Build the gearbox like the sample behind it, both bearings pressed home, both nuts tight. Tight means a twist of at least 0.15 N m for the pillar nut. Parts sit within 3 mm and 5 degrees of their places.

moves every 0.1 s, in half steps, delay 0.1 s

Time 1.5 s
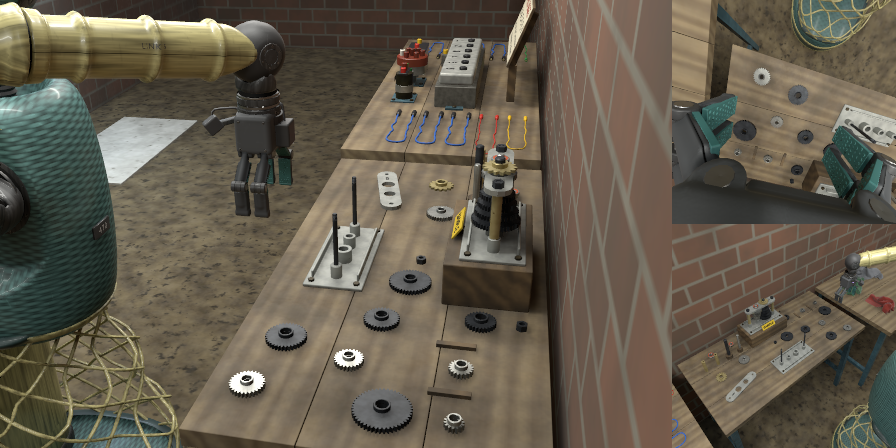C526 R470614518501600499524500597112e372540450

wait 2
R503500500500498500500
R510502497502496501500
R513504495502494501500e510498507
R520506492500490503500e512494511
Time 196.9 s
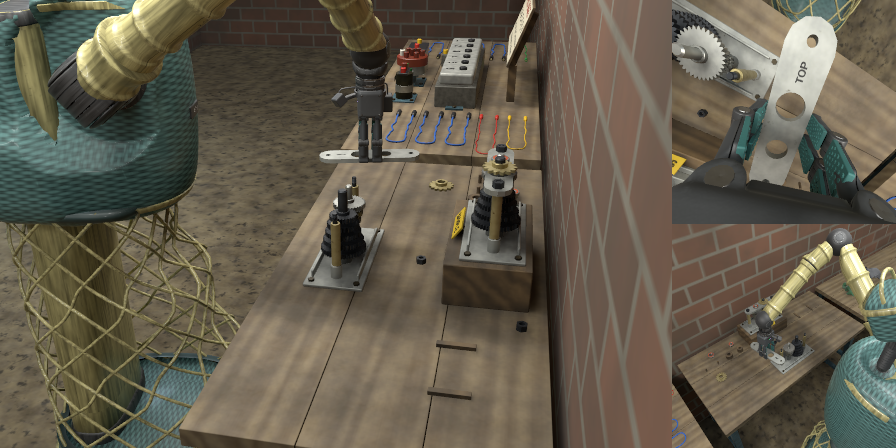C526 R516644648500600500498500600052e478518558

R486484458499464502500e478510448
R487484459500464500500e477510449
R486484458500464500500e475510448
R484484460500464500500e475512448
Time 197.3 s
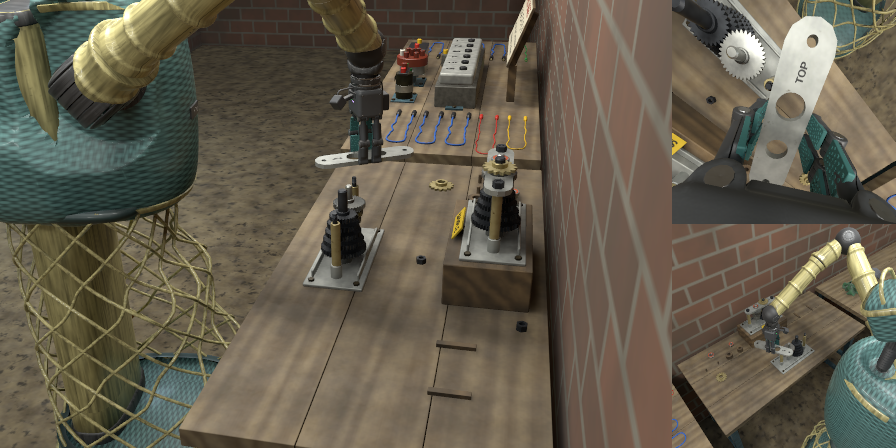C526 R513641638500600500470500595052e473520545

R484484460500462500500e473512452
R486486458498462499500e471512450
R487486459498464499500
R486488458500464500500
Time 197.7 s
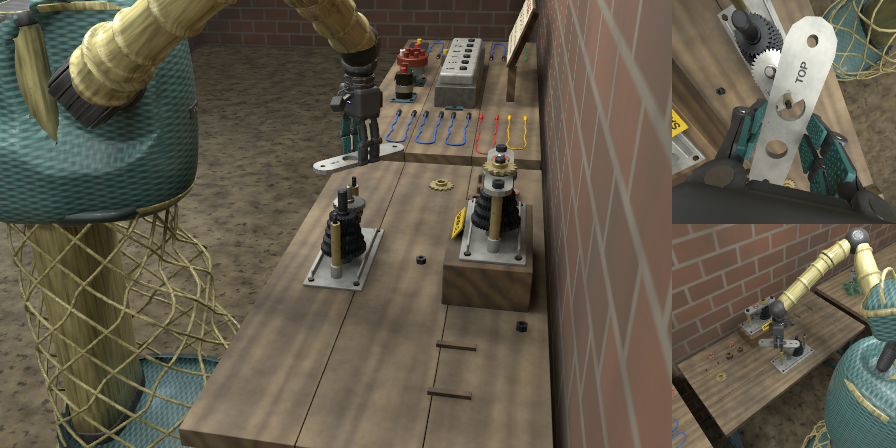C526 R510638629500600500444500583052e467523534

R486488458500464500500
R486488458500464500500e469520454
R484490460499464502500e470522452
R486492458499464502500
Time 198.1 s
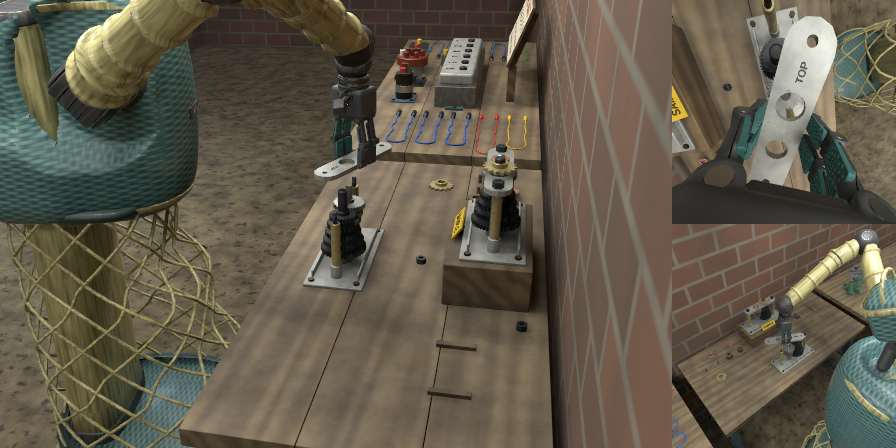C526 R507636621500600500425500566052e459526523

R487494459500464500500
R484496460500462500500
R484504460500464500500
R489514463498466499500e477530464
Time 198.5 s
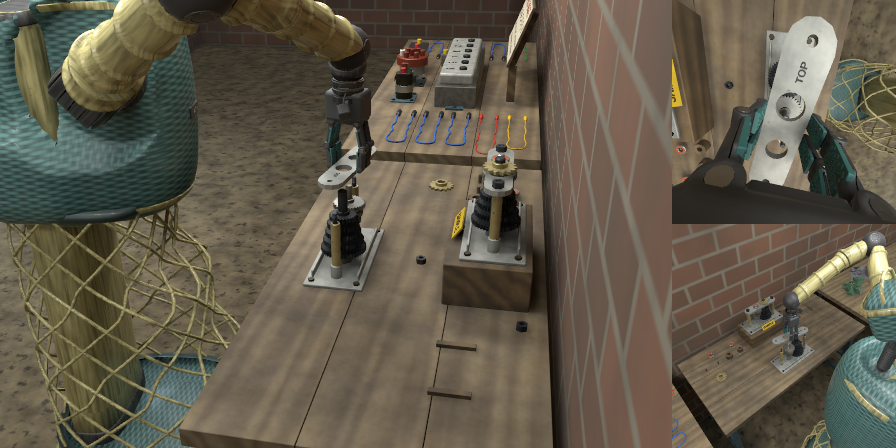C526 R504635610500600500408500539052e452530513

R492522477498476499500e490526476
R497522490500486500500
R498512499
hold
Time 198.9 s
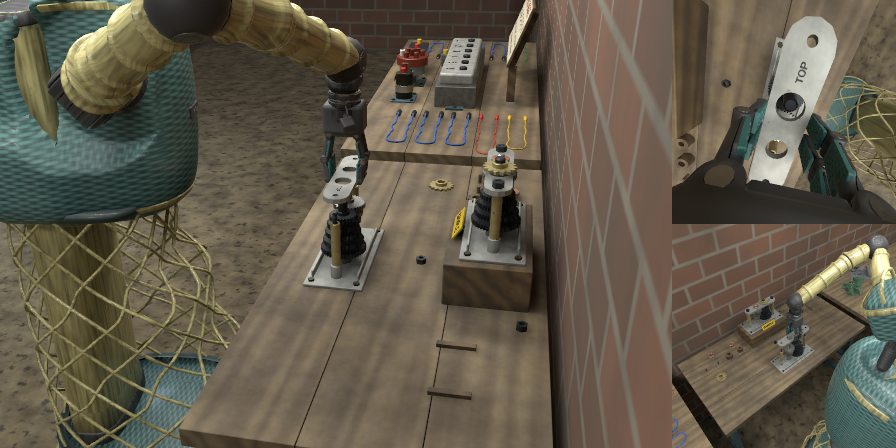C526 R502639605500600500403500524052e449536507

R499498502
hold
hold
R499500504
R498502506
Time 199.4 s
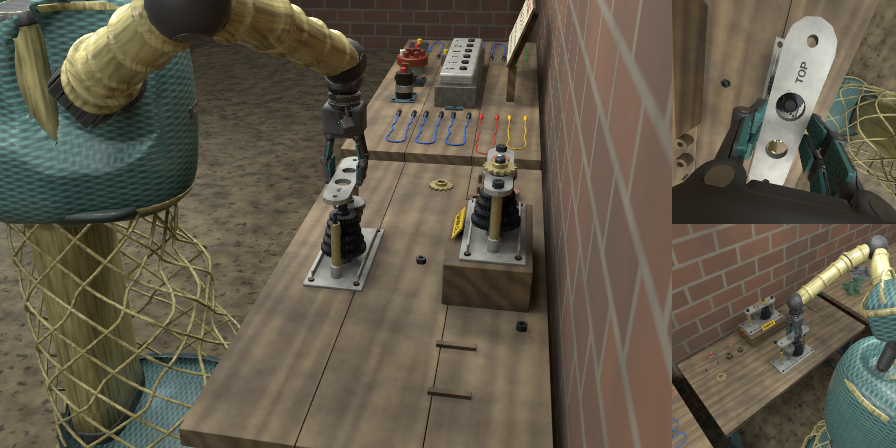C526 R502640605500600500403500523052e449536507

R498504506
R498504506
R498506503
R499508502
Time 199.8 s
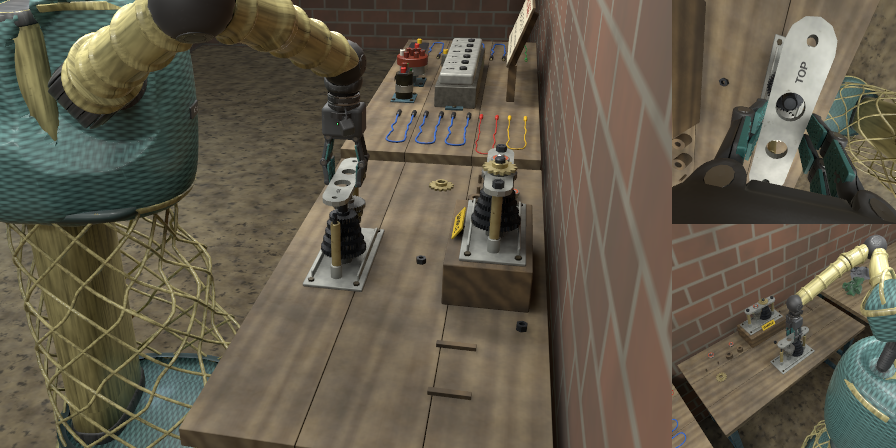C526 R502641606500600500403500523052e451536508

R499508502
R499508502
R500510500
R500510500
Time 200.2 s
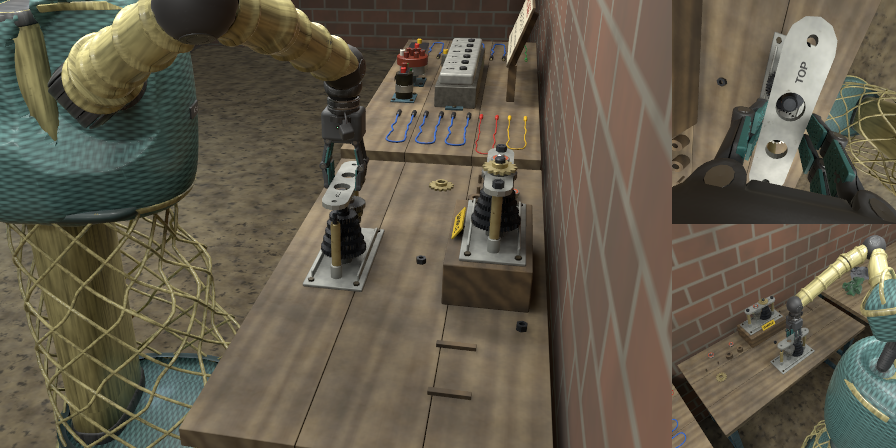C526 R502643607500600500403500524052e452536509

R499508502
R499508502
R499510502
R500510500
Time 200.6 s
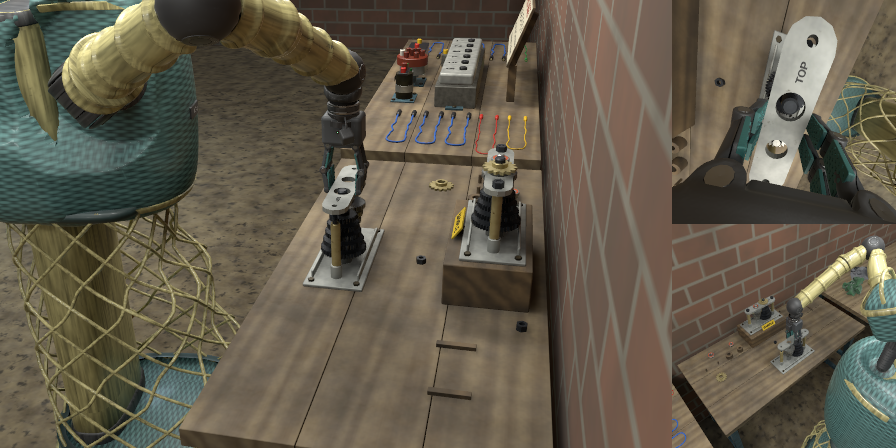C526 R502646607500600500403500523052e453537509

R500508500
R500508503
R500508503e506510499
R499508502
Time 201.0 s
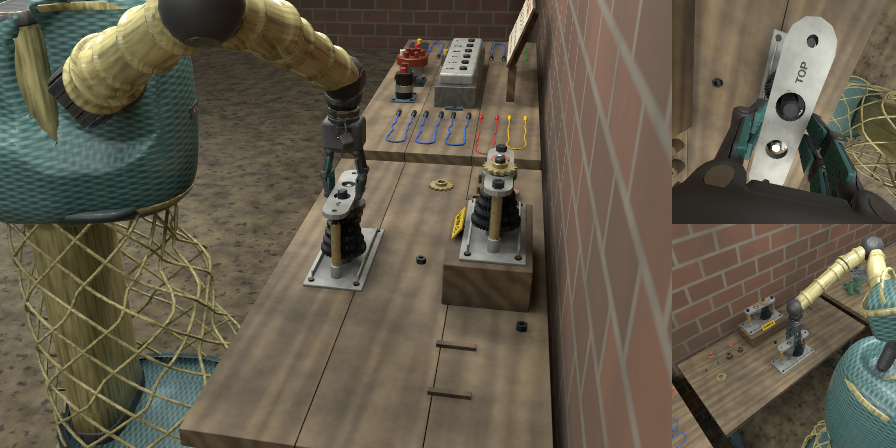C526 R502648607500600500403500523052e454538509

R499508502
R499508502
R499508502
R499508502
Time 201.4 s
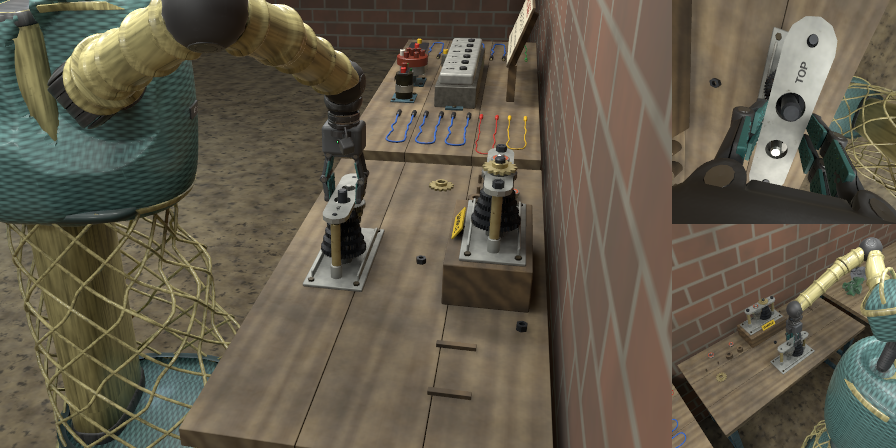C526 R502651607500600500403500523052e455539509

R500508500
R500508500
hold
hold
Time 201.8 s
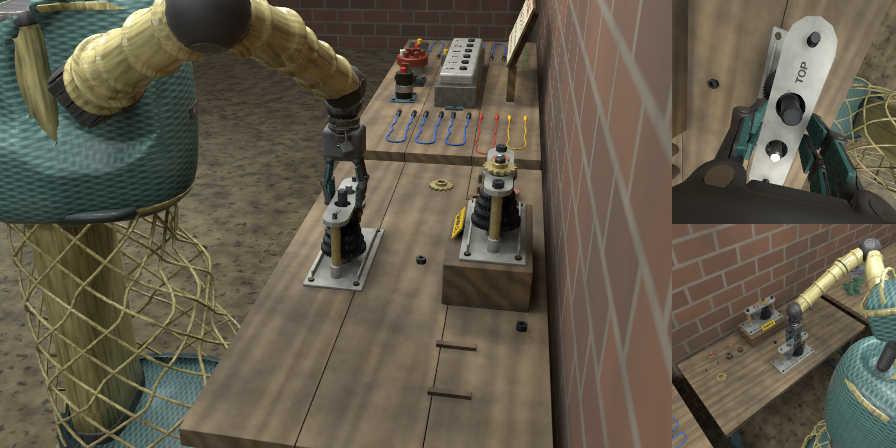C526 R502653606500600499403500523052e456540510

hold
hold
R499502502503500500512
hold
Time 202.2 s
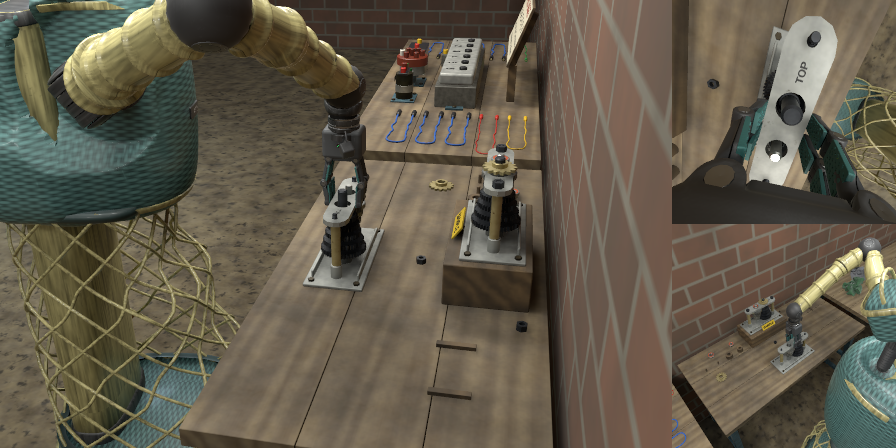C526 R502653606500600499403500523052e456540510

hold
hold
hold
R499488502
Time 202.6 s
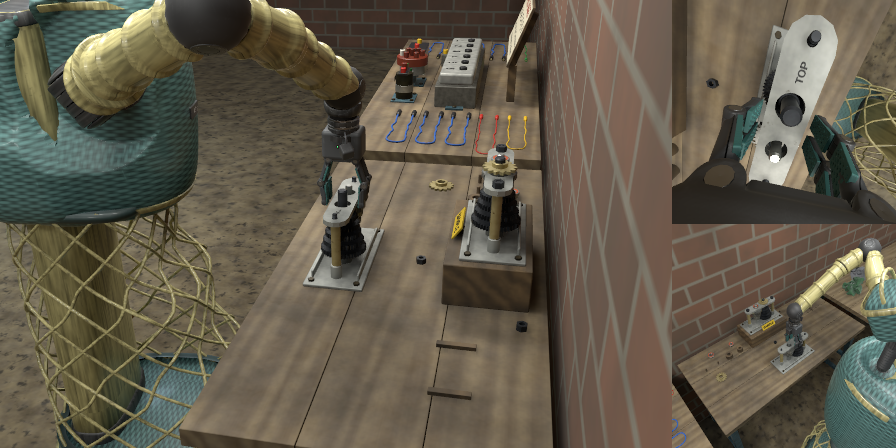C526 R502653606500600500403500523064e456540510

R500474500
R506450499e481482496
R513432499499500502478e477478494
R530432496e484480498
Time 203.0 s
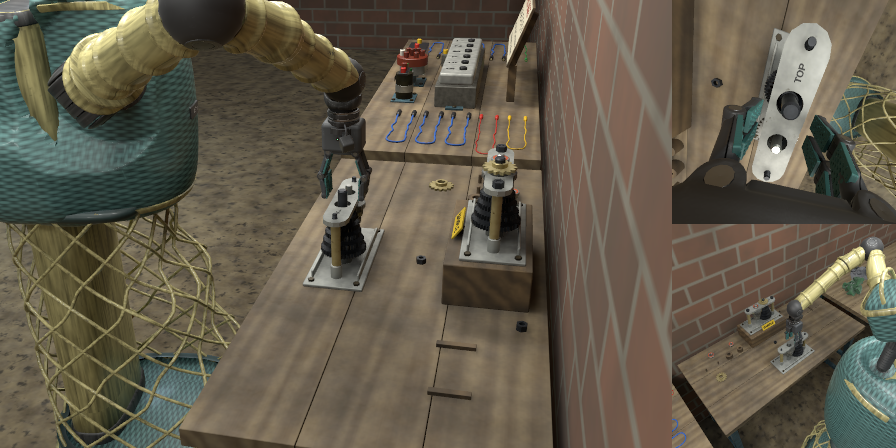C526 R502647606500600500403500523064e453538509

R549450490e495486504
R572484488e515502510
R586518485e534516517
R590546483e545524522
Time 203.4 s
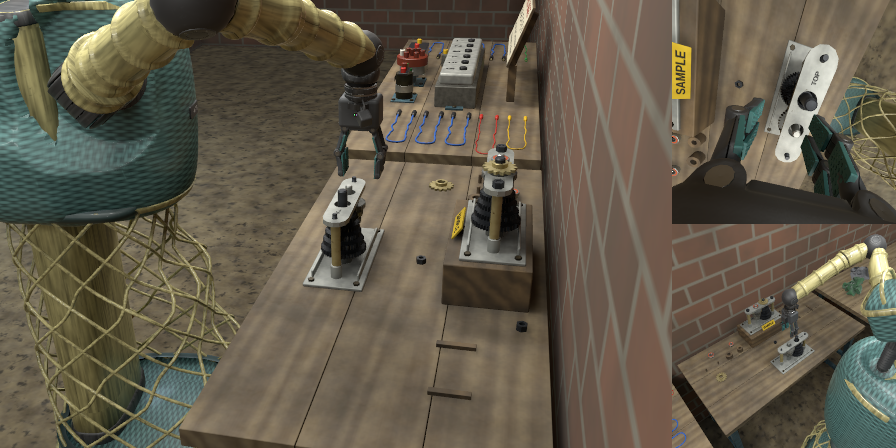C526 R510636605500600500403500523061e452536510

R585562484e547532521
R576574486e549540520
R566582486e548546519
R554592489e545546520
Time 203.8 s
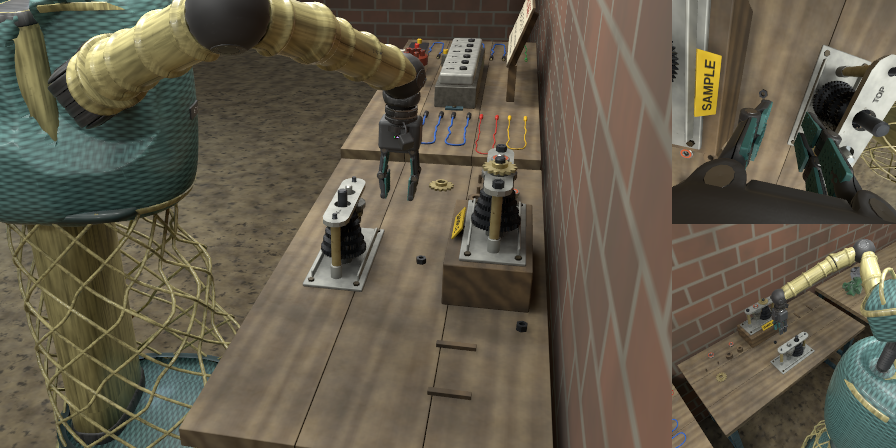C526 R531649601499600500403499523042e463543515

R542596493e542548520
R528590495e536546515
R514582498e528540512
R506560499e519528508
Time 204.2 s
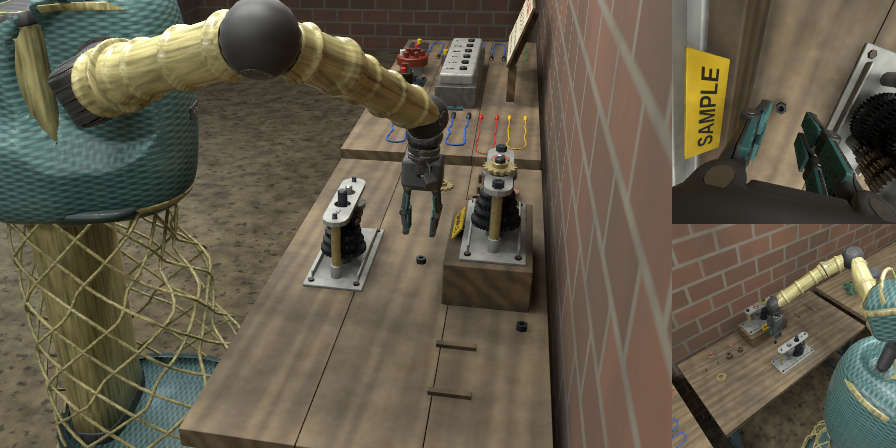C526 R541668599499600500403499523042e472553519

R502536501e511518505
R499516502
hold
R499500502
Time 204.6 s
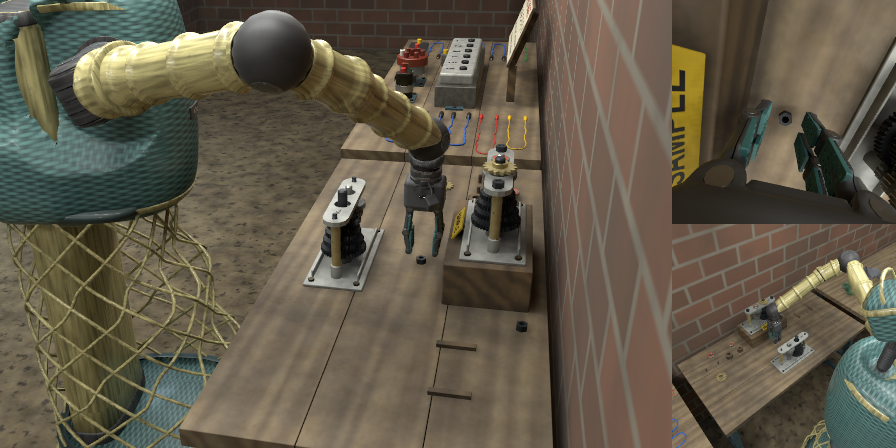C526 R542678599500600500403500523042e475558520

hold
R500500500500502500500
R499506502500508500500
R498512503500516500500
R498520503500522500500
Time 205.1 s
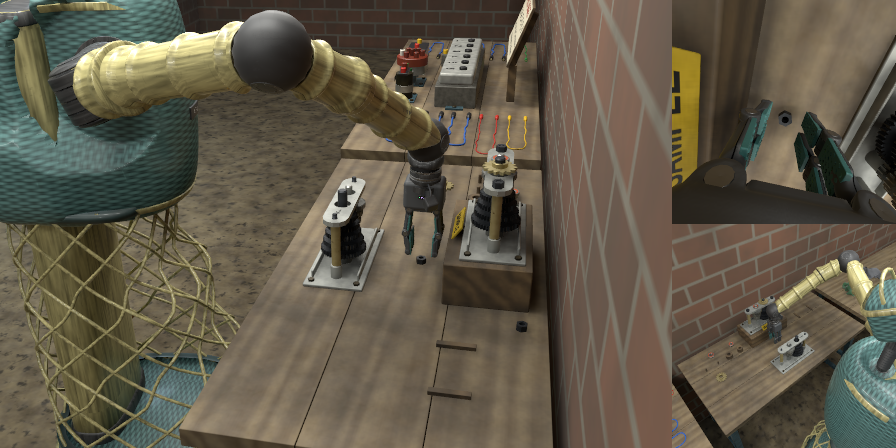C526 R542678599500600500403500526042e475558521

R499526502500522500500
R499524502500512500500
R500516500e504512501
R500506500e501508498
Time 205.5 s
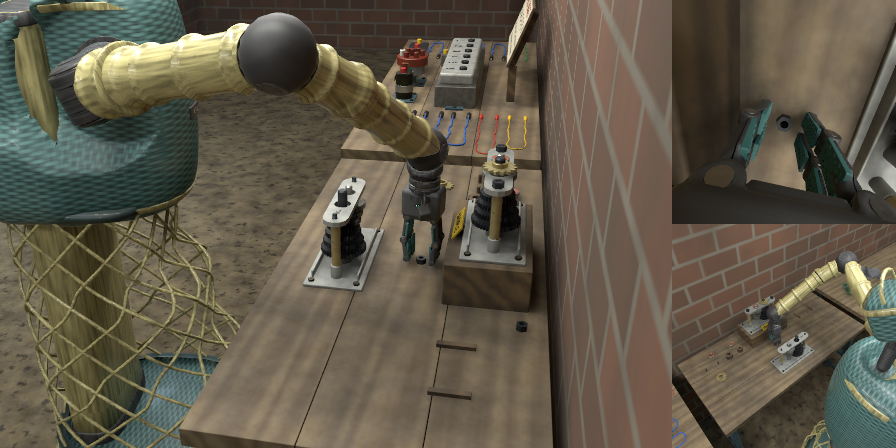C526 R542683599500600500408500539042e477559522

Re500504497
R499498502500500500460
R499500502500502500460
R500500500500500500460
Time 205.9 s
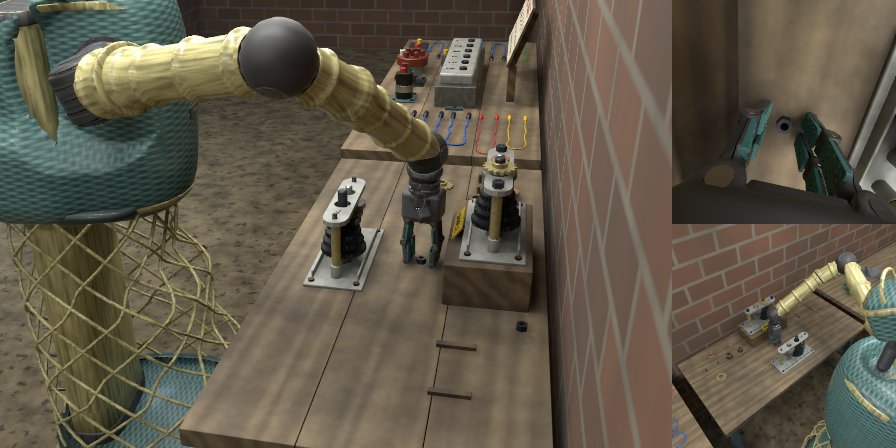C526 R542684599500600500408500539042e477560522

R500500500500500500470
hold
hold
R499498502
R499486502
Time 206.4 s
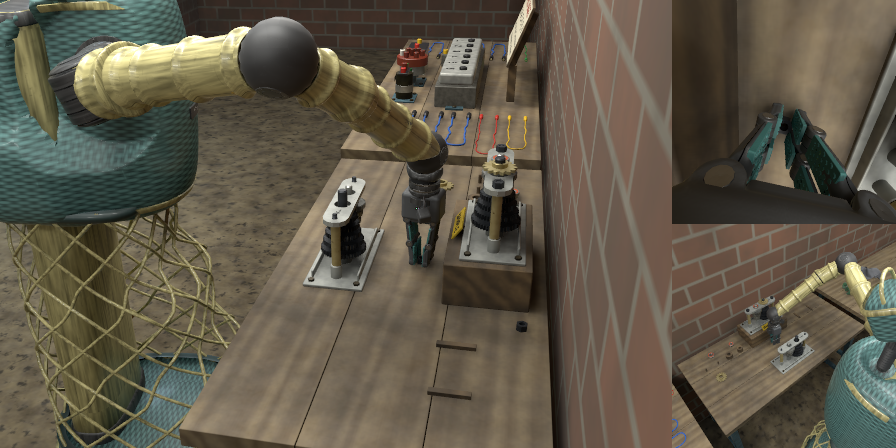C526 R542684599500600500408500539015e477560522

R499472502
R497446505500498500500
R489424512500496500500e479462492
R474410523500494500500e474456491
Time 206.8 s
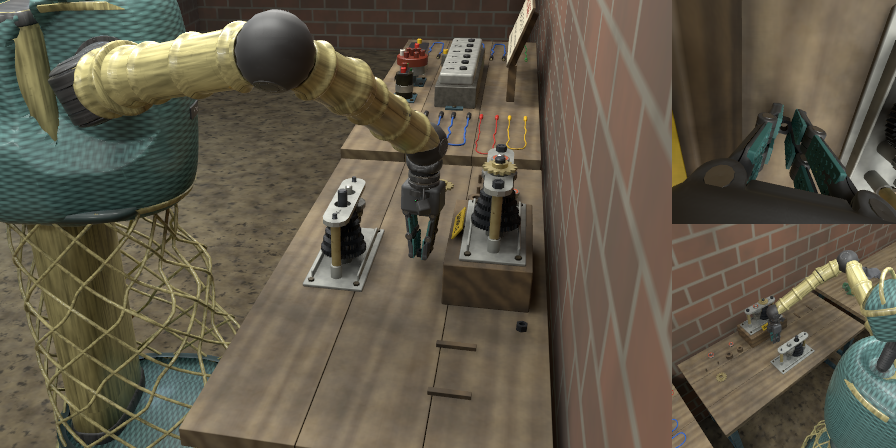C526 R541678599500600500408500539015e476556521

R461408534500494500500e473452493
R452414544499492502500e477450501
R443422553499492502500e483452507
R437432558499492502500e486456510
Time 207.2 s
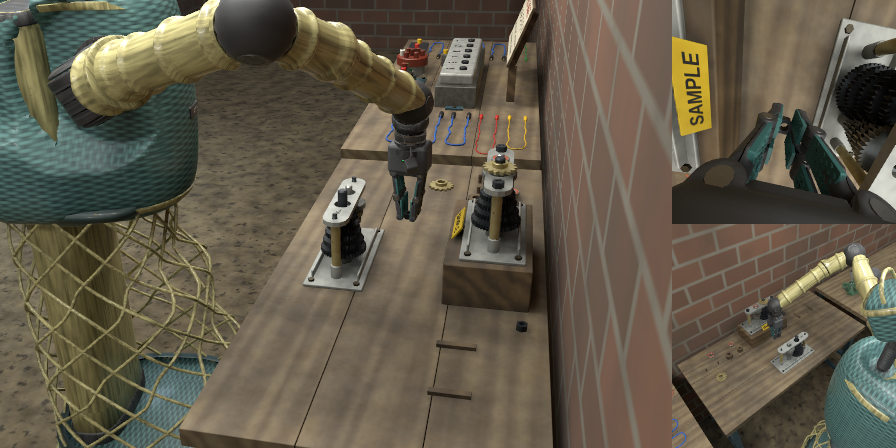C526 R535661605501600500406501535015e470546520

R432438562500492500500e490456515
R429446562500492500500e493460520
R429454562500490503500e497464522
R435474557500492503500e504474525
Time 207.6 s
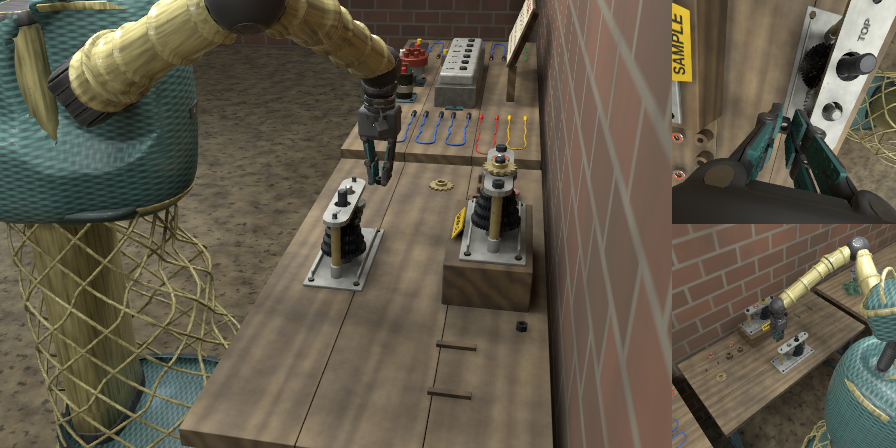C526 R519645619501600499404501528015e467536523

R449496547502494501500
R470514528502496501500
R487522511
R496518502
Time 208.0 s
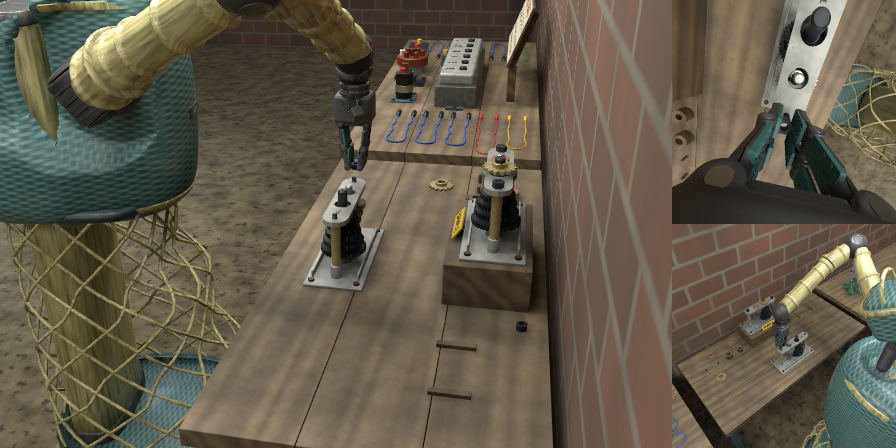C526 R508642629501600500403501524015e469532528

hold
hold
hold
hold
